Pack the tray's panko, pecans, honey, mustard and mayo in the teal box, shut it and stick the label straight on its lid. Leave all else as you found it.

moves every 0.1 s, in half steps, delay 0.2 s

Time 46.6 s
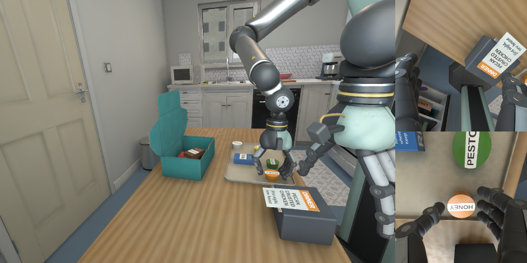C518 R558583387500600500599500483049t500465645i523532647m500532647r477532647e546477451 L558552318501600500469500595126t500576645i523426647m500426647r477426647e645514323

R502502502t500506500i500495500m500495500r500495500
Rt500501500i500495500m500499500r500495500
Ri500495500r500495500
R502494500i500495500r500495500
R502486500i500495500r500495500
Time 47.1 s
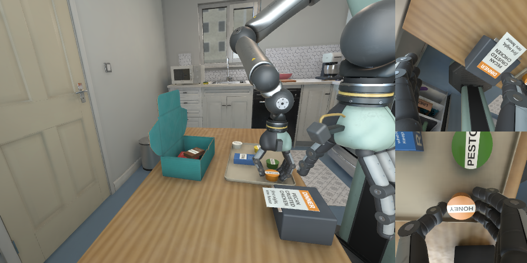C518 R558584387500600500599500483042t500469646i523525647m500529647r477525647e546477451 L558552318501600500469500595126t500576645i523426647m500426647r477426647e645514323

R500468500i500495500r500495500
R502454500i500495500r500495500
R502454500i500495500r500495500
R500462500i500495500r500494500
R502478500i500494500r500500499
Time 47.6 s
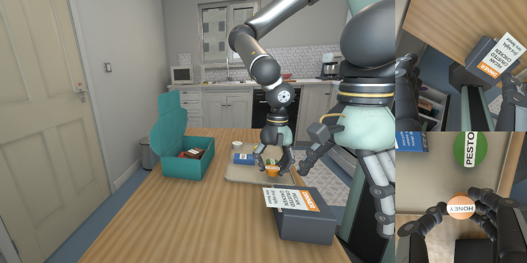C518 R558576387500600500599500483043t500469646i523518647m500529647r477519647e544474453 L558552318501600500469500595126t500576645i523426647m500426647r477426647e645514323

Ri500494500
Ri500494500
Ri500493499
R500498500i500492499
R494496502500506500500i500492499
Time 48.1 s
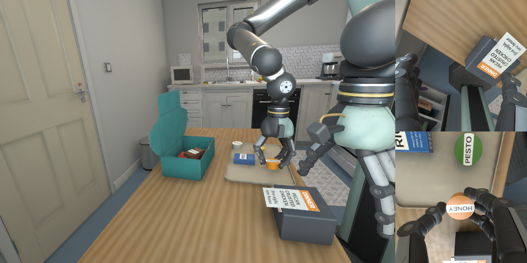C518 R559573387500600500599500483043t500468646i523513648m500528647r477519646e544473453 L558552318501600500469500595126t500576645i523426647m500426647r477426647e645514323

R486494506500514500500t500503499i500496498m500499500
R476490510500524500500t500507498i500496497m500497499r500499499
R468488514500530502500t500510497i500495497m500496499r500497499
R462486514500534502500t500511497i500494497m500496499r500496499
R460484514500536500500t500508499
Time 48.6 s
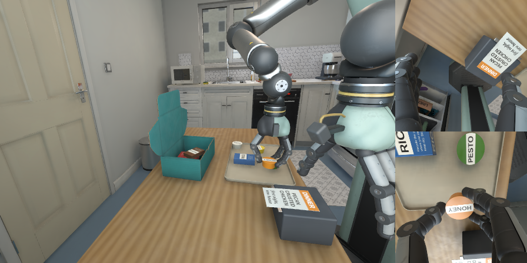C518 R554571389500600500596500470042t500468645i523511647m500527646r477519646e543471456 L558552318501600500469500595126t500576645i523426647m500426647r477426647e645514323

R462484516500538500500t500506499m500497500r500497500
R462484516500538500500i500495498
R462486516500536500500e496486514
R460486516500536502500e496484514
R460484514500536502500
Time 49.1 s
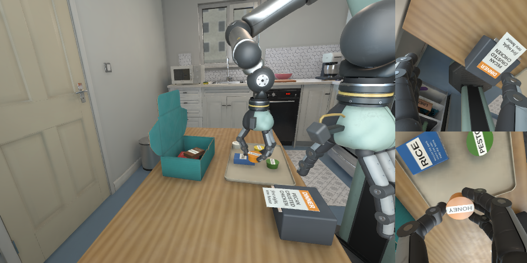C518 R543567393500600500580500439041t500469645i523510647m500527647r477518646e543468461 L558552318501600500469500595126t500576645i523426647m500426647r477426647e645514323

R462484514500536500500
R460486516500538500500
R460486516500536500500
R460486516500536502500
R460484516500538502500
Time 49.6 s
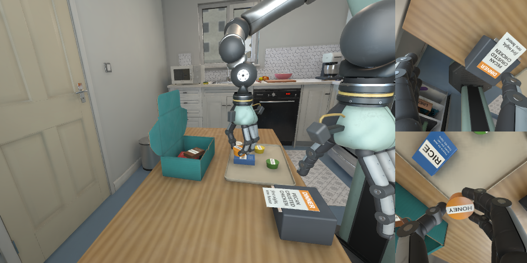C518 R532564397500600500554500416041t500469645i523510647m500527647r477518647e542466464 L558552318501600500469500595126t500576645i523426647m500426647r477426647e645513323

R462486514500536500500e488476502
R460486514500536500500e486472500
R460486516500536500500e494486502
R462488516500536500500e498492502
R460488516500538502500
